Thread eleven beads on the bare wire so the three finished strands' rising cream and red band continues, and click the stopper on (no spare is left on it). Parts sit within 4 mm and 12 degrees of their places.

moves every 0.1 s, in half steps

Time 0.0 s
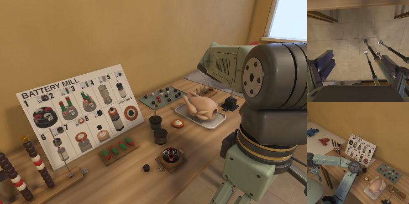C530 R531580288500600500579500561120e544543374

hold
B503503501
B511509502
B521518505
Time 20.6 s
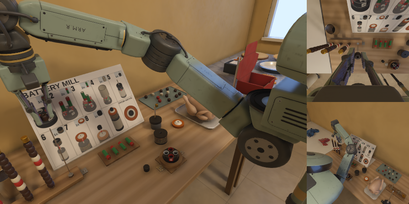C530 R421560340493599508575500566018e501532373

R498536502487500487500
R498538502487500489500
R498536502491500493500
R500532500498500498500
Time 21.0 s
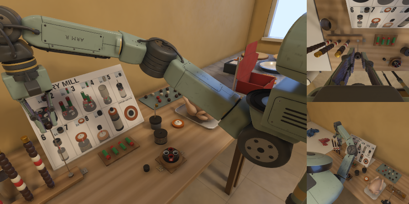C530 R421568341500600500575500566018e499537374

R502542498507500505500
R502552498515500512500
R502562498522500520500
R504566498525498523500e515512530
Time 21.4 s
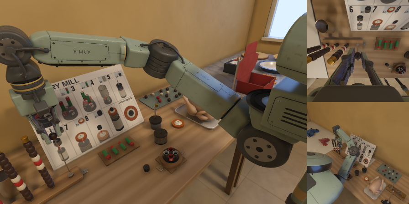C530 R421578340492599509575500566018e501539379

R504566498527498525500e509524529
R502564498527500525500e506520521
R502566498527500525500e502518514
R502566498525500521497e493532513
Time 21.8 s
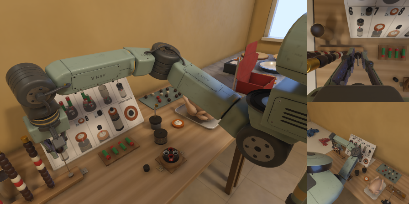C530 R421592340475593528575500566018e503543384

R502576498516500514500e487544511
R500582498
R500580500
R500570500
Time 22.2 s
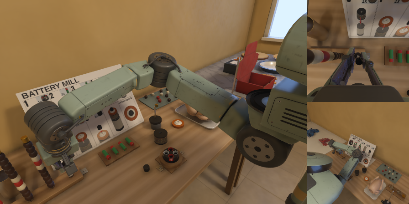C530 R421608340469588535575500566018e500551386

R502556500
R500534500500500500510
R500514500
R500504500
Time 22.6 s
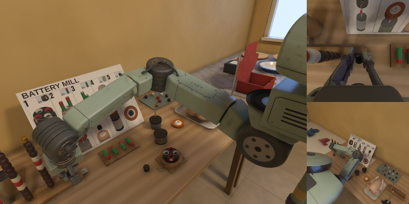C530 R422616339469588535575500566024e499554386

hold
hold
hold
R507494491496500496500
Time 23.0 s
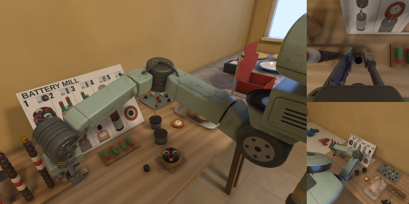C530 R422616339469589535575500566028e500554386

R518488482493500493500
R535476468489500489500
R550464460484500486500
R564450477480500482500
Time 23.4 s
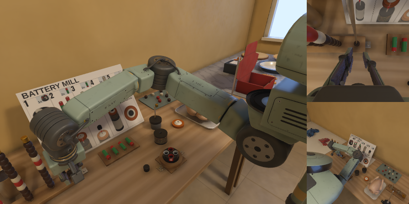C530 R430610333477594526575500566028e500553387

R571444508480500482500
R571440542487500487500e558488552
R568442565493502493500e569490557
R559448578
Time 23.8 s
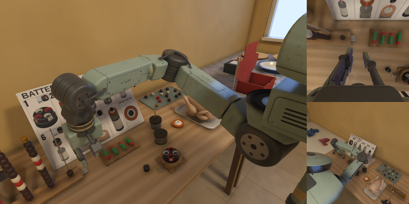C530 R444598341483597518575501566028e512551396

R554452587498500496500
R553454593498500496500
R551460597
R551468597500500496500
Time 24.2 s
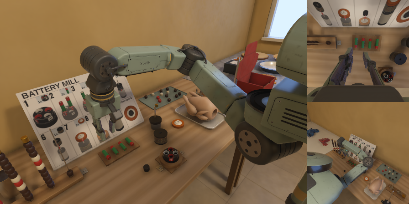C530 R455589360484597516575501566028e529549406

R551474599500500496500
R553484599498500496500e598490529
R553492601e601490523
R553498599500500498500
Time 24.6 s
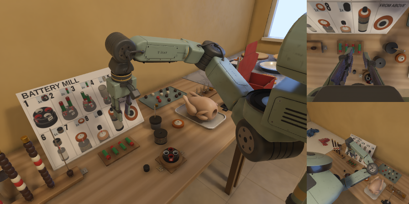C530 R466586380486598515575501566028e549549413

R551506601498500496500
R551514599e584510511
R551522599e587502504
R551526595500502498500e579508501
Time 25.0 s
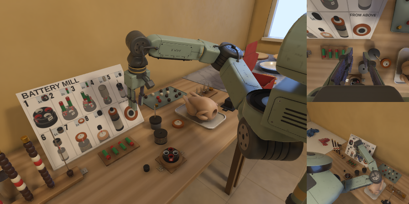C530 R477589400488598513575500566028e567552415

R549534597
R545538598498500496500
R539536596
R531538601498500498500
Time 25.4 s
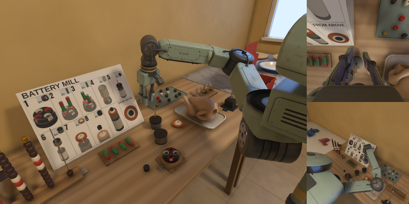C530 R486597421489599511575500566028e579558416

R521538600500500498500
R513538601500500498500
R506538606500500498500
R496536607500502498500
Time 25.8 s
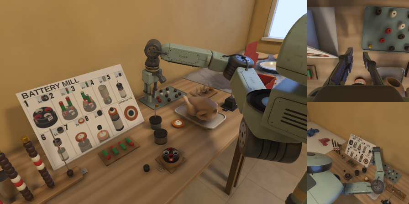C530 R489605442491599510575501566028e581564416

R486536606500502498500
R475532603500500498500
R469532604
R466528592500500498500
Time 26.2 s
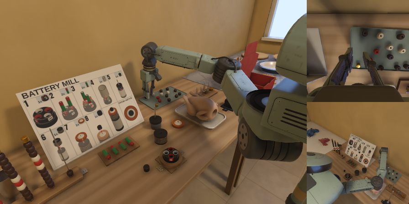C530 R485612464492599508575500566028e571567418

R465524584
R469518564
R477512545502500500500
R485506526
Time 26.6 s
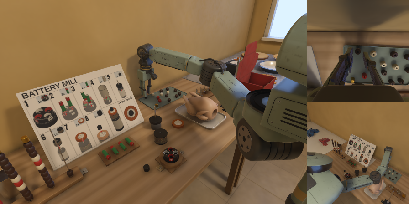C530 R480616476493600507575500566028e557568418

R489502511
hold
R496498500
hold
hold
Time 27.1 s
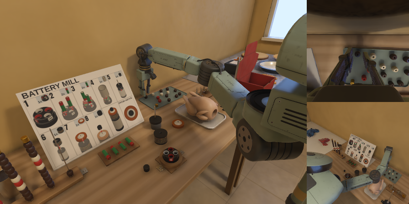C530 R479616477493599508575500566028e554568418

R500506498
R502512496
R502520498
R502522498
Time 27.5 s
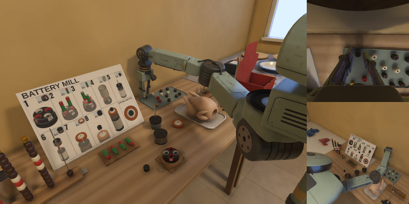C530 R479618477493599508575500566028e555569418

R500520500
R500512500
hold
R502502500
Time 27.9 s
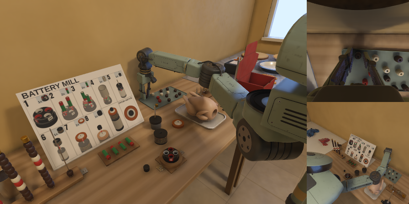C530 R479621476493599508575500566028e556571418

hold
R500500500500500500487
hold
hold
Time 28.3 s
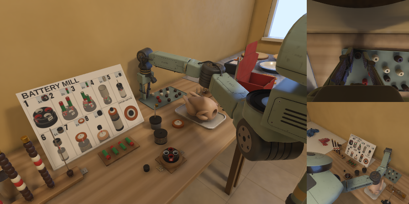C530 R479621476493599508575500566022e556571418

hold
hold
hold
R500494500500500500496
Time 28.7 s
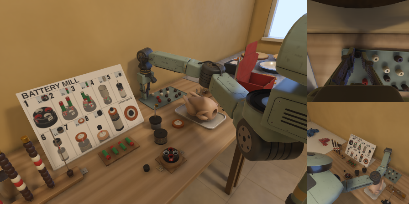C530 R479621476493599508575500566018e556571418

R500480500
R501458490
R505436473
R508426449
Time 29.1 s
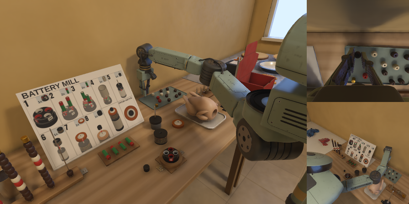C530 R480613474493599508575500566018e557567418

R514428424
R514440408500500500500
R517448396
R516454392498500502500e550484496
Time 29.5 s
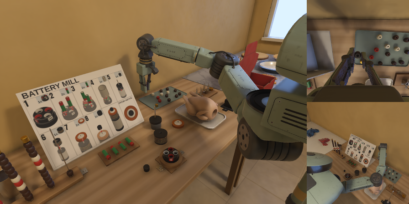C530 R482600456493599510575499566018e568560417

R516460392498500502500e544488495
R510462390
R502464389500500500500
R489462386
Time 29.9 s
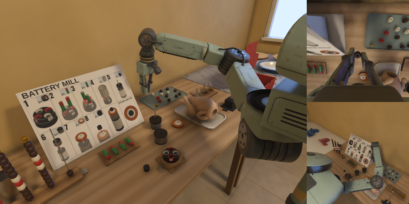C530 R484591434491599511575500566018e575556416

R480466392
R464468393500500502500
R449470399
R435472407
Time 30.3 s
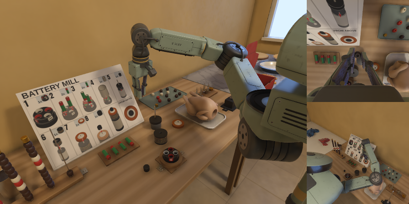C530 R477584412490599512575499566018e569550414

R424474412
R422474414500500502500
R424474416
R426470412502500504500
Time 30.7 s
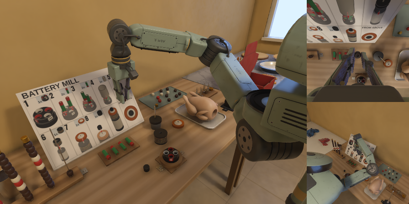C530 R462579394490599512575500566018e551543411

R430470411
R430468409
R432468409500498504500
R434470411502498504500
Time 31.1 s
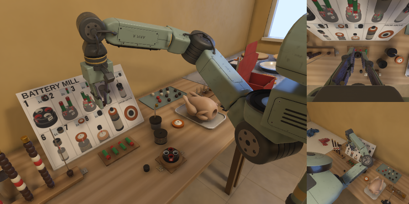C530 R447572376489599513575500566018e533537402

R438468410
R435466407
R438468408502500504500
R438468410
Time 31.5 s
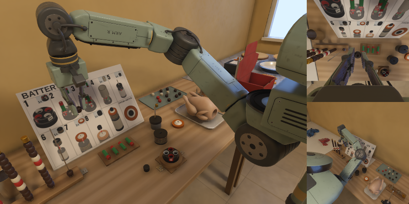C530 R433566357488598514575499566018e517532389

R443470418
R452474429500500502500
R464480446
R476486464
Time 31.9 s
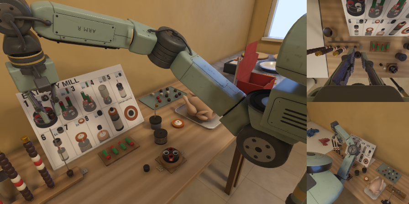C530 R423560342487598515575500566018e505530375

R488492483500500502500
R495498494
R498500498
hold
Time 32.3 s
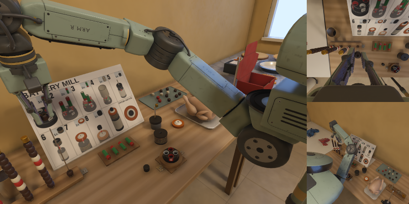C530 R421559340486598515575500566018e503530373

hold
hold
R502512498496500496500
R502524498491500491500
R500536502489500489500
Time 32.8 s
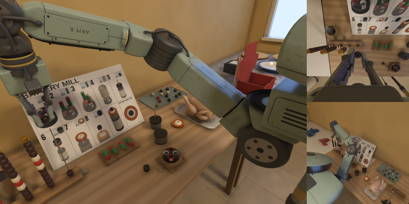C530 R421561340489599512575500566018e502531374

R498538502489500489500
R498534502491500493500
R500532500
R502544500507500505500
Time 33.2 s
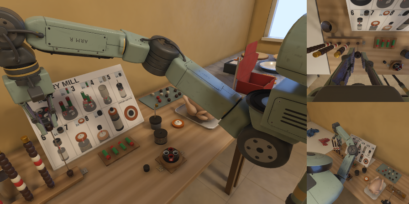C530 R421569340494600506575500566018e501536376

R502560498515500512500
R504574498520500520500
R504580496525500523500e506530532
R504582496527500525500e501534528
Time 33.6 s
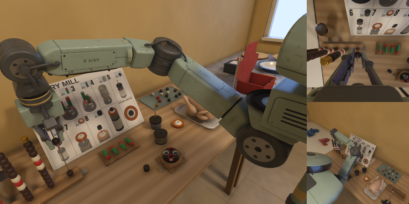C530 R422583340482596520575500566018e503539382

R502582496525500523500e492542521
R502584498518500518500e490546517
R502586498511500511500e487548513
R500582500507500505500e489540509
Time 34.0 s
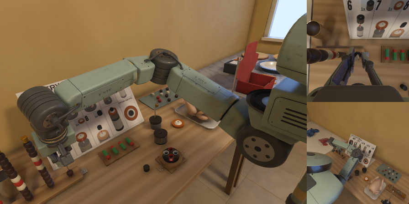C530 R422601339470589534575500566018e501548385

R500570500
R500552500
R500534500500500498510
R500514500
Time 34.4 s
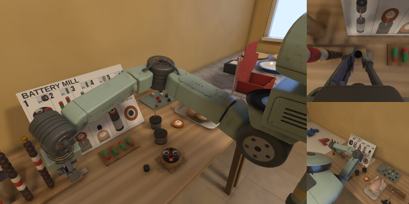C530 R422612339470589535575500566018e500553386

hold
R500500500
hold
hold
R507494491496500498500
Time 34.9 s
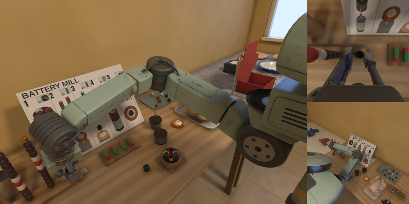C530 R422612339470589535575500566028e500553386

R518488482491500495500
R536476466487500487500
R552468460482500484500
R570462476480500480500
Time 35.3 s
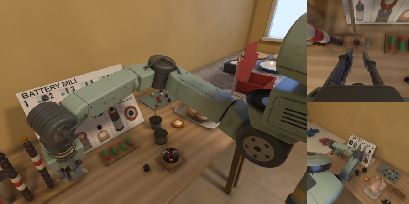C530 R430607332477594525575501566028e501552387

R579464507480500482500
R583468541486500485500
R578476568493500491500
R572484583495500494500e584510567
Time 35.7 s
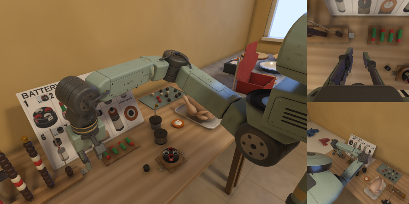C530 R447601341485597517575500566028e512551397

R567488593
R563490598498500496500
R559490600497500494500
R555490601497500494500
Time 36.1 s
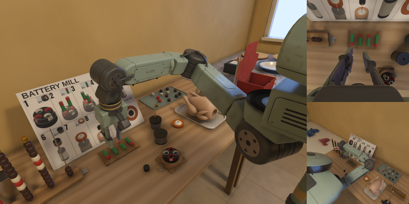C530 R460599360487598514575501566028e532554409

R554492603497500494500e604490533
R550490603498500496500e603486525
R548490603498502496500e595498520
R542490604496502496500
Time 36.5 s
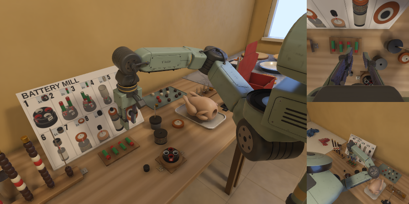C530 R470597381489599511575500566028e553554415

R540492606498500496500
R538490606498500496500e574486500
R536492607498500496500e566478495
R534492609498500496500
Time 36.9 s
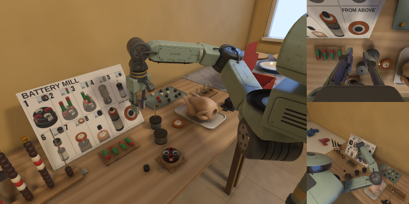C530 R478595404492599509575501566028e568554416

R534498605498500496500
R536506605498500496500
R538510604498500496500
R540516604498500496500
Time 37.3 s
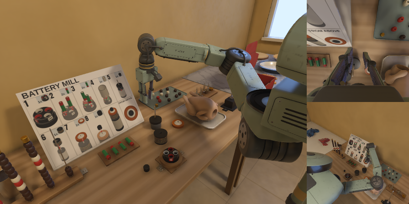C530 R486596425494600506575501566028e576557416

R539522600
R543526602500500496500
R543528598498500496500
R543532598498500496500
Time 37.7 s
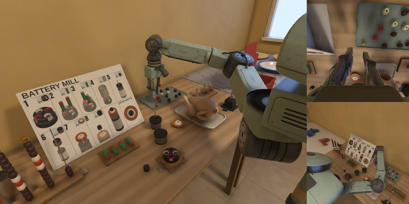C530 R495602446496600503575500566028e580561416

R545538598498500496500
R545538594
R547540593498502498500
R542538586498502498500
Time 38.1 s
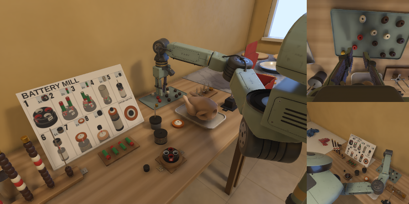C530 R505610465498600501575501566028e581565417

R537536576500500496500
R526528557
R521520542502500498500
R511512523500500500500
